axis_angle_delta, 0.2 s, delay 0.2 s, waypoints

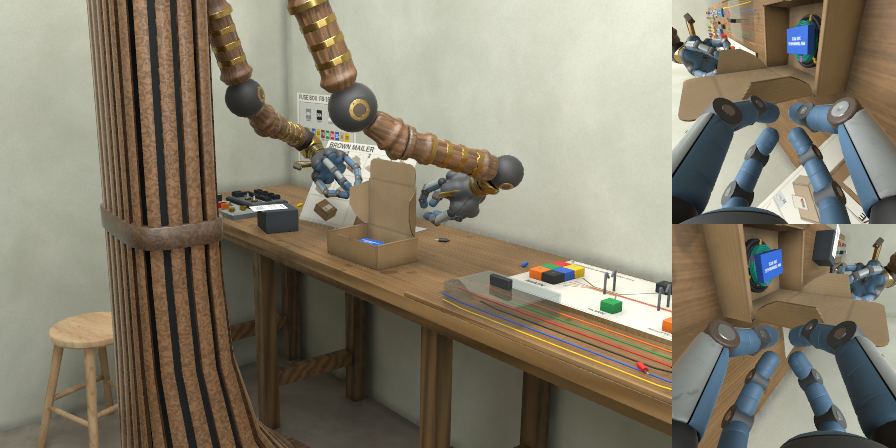R 592 -124 165, -8 88 -46, 69 38 62, 23, tips 0 -21 179, 21 0 179, 0 21 179, -21 0 179. L 562 235 165, 7 -89 -46, -74 26 -62, 22, tips 0 20 179, 21 0 179, 0 -21 179, -21 0 179. Base. Camera -645 -1663 594, 51 83 -23, 85 -52 -1

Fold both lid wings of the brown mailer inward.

right position: -0.2 0.0 0.0; rotation: -0.93 -0.34 0.14 0.7; gripper: 2.2; thumb: 0.0 0.0 0.0; index: 0.0 0.0 0.0; middle: 0.0 -0.1 0.0; ring: 0.0 0.0 0.0
left position: -0.2 0.0 0.1; rotation: 0.96 0.12 -0.24 0.7; gripper: 2.2; index: 0.0 0.0 0.0; middle: 0.0 0.0 0.0; ring: 0.0 0.0 0.0
base: 0.0 0.1 0.0
